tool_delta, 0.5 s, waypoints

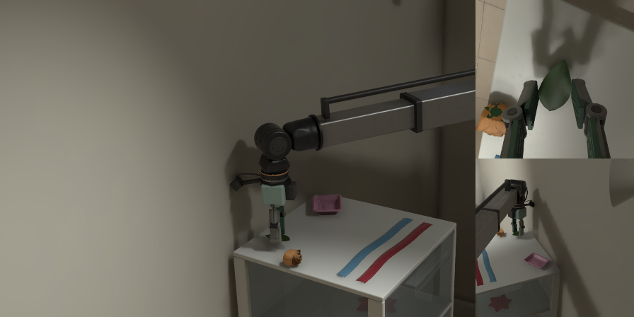R 36 789 1530, -1 100 0, 25 0 97, 35. Camera 1708, -3 36 93, 100 7 0

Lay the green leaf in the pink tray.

R429674482500499541499
